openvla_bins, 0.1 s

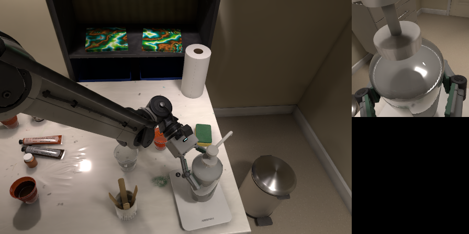R 96 177 746, 61 79 -8, -70 49 -51, 89. Camera 837, 7 -66 -74

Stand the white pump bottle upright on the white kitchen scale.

128 133 132 128 128 128 140
